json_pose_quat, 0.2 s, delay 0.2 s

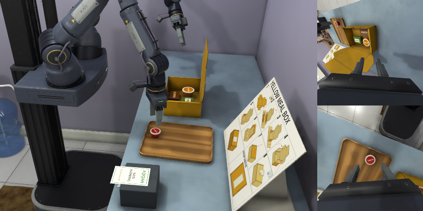R 456 -273 894, 0 0 -100, -43 90 0, 64. L 525 222 1019, 29 -57 -77, 18 82 -54, 35. Base. Camera 578 -1299 1593, -9 84 -53, 99 12 2
{"right": {"position": [0.456, -0.273, 0.894], "rotation": [0.000, -0.218, 0.976, 0.002], "gripper": 0.064}, "left": {"position": [0.525, 0.222, 1.019], "rotation": [0.170, 0.044, 0.940, -0.293], "gripper": 0.035}, "base": [0.000, 0.000, 0.000]}

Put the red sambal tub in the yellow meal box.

{"right": {"position": [0.457, -0.273, 0.872]}, "left": {"position": [0.525, 0.222, 1.018]}}
